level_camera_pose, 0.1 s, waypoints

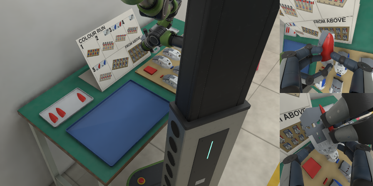R 73 921 1295, 22 64 74, 90 -43 11, 54, tips 0 -36 145, 12 36 146, -12 35 146. L 67 891 1327, -58 80 -17, 49 51 71, 18, tips 0 18 129, 12 -17 131, -12 -17 131. Base. Camera 1050, 0 70 71, 100 0 0
R518730574522564574590457511054t500500500i500500500m500500500 L517723582442580483549551571018t500500500i500500500m500500500 B500500500

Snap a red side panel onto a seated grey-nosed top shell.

R518730574522565573590457511040t500520496i500485497m500485498 L517723582443580482549551571022t500503500i500497500m500497500
